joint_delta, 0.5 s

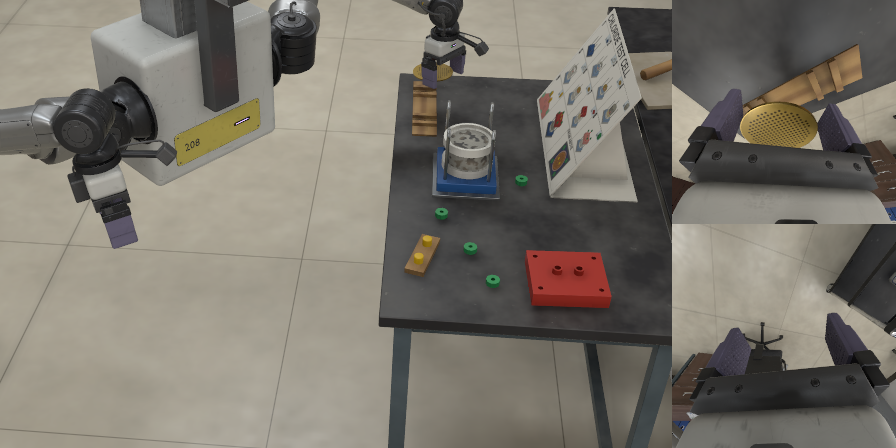R joints 5 108 22 127 -61 92 -26, 334 -382 1180, 13 6 -99, 92 -37 10, 94. L joints 84 134 -101 105 -88 71 -29, 65 707 904, 4 0 -100, 2 -100 0, 93. Torso joints 291. Base. Camera 1418 -962 2088, -57 55 -61, 69 72 0

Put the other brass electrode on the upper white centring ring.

R500498498503497499501500 L489469605602520549623492 T502 B500500500
